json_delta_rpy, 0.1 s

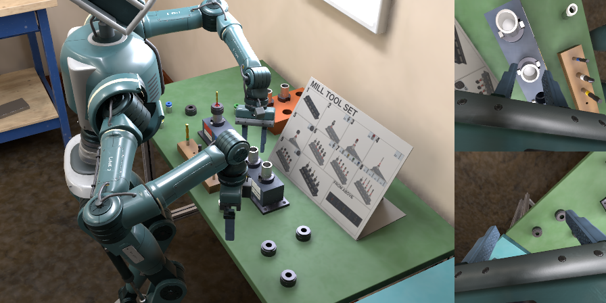R 261 -450 1030, 0 0 -100, 29 96 -1, 110. L 406 -98 953, -10 -27 -96, -93 36 0, 42. Base. Camera 35 -1440 2014, 17 77 -61, 98 -21 0

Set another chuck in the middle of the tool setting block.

{"left": {"position": {"x": 5.0, "y": 12.0, "z": 9.3}, "rotation": {"roll": 0.4, "pitch": -0.2, "yaw": 0.5}, "grip": 0.41}}
